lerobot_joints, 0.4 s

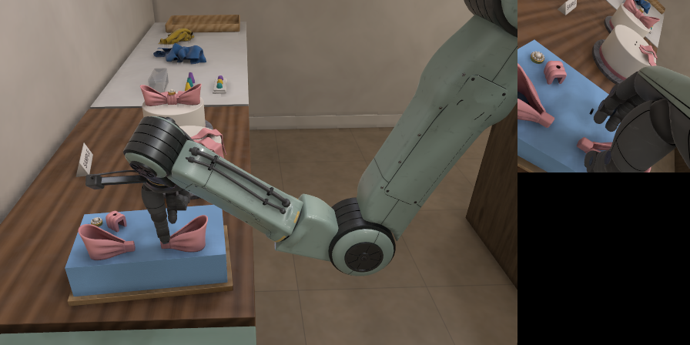R joints -35 17 108 -41 -113 63, 553 182 1005, 0 0 -100, 67 -74 0, 39, tips 20 26 148, 31 84 150, 8 85 150, -14 48 80. Torso joints 735. Base. Camera 14 631 1523, 50 -70 -51, -82 -58 -1
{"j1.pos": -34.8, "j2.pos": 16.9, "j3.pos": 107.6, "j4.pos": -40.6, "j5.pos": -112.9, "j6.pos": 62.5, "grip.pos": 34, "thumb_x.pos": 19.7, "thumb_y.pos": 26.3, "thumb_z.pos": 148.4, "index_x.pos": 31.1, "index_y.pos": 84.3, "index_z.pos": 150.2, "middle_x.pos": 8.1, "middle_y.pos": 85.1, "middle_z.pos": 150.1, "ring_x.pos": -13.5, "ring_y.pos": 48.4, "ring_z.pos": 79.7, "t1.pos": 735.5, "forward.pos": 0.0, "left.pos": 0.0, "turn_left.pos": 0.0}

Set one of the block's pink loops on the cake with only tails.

{"j1.pos": -34.7, "j2.pos": 15.2, "j3.pos": 105.1, "j4.pos": -39.5, "j5.pos": -109.6, "j6.pos": 65.4, "grip.pos": 23, "thumb_x.pos": 19.8, "thumb_y.pos": 31.5, "thumb_z.pos": 148.4, "index_x.pos": 31.1, "index_y.pos": 78.4, "index_z.pos": 150.2, "middle_x.pos": 8.1, "middle_y.pos": 78.1, "middle_z.pos": 150.1, "ring_x.pos": -13.6, "ring_y.pos": 48.4, "ring_z.pos": 79.9, "t1.pos": 735.5, "forward.pos": 0.0, "left.pos": 0.0, "turn_left.pos": 0.0}
